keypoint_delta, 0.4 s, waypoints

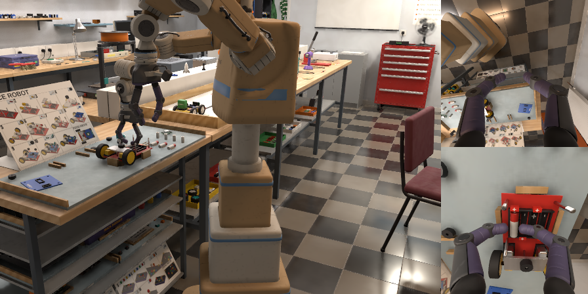R -362 537 1617, -1 100 -1, 87 0 -48, 17, tips 0 -19 130, 0 15 130. L -190 287 1094, 0 100 1, -58 0 -81, 31, tips 0 24 146, 0 -23 147. Base. Camera 588, 0 32 95, 100 -2 0

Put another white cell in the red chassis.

R500460499505501498497500502t500502501i500501501 L501500499496500497501500505t500500500i500500500 B500500500
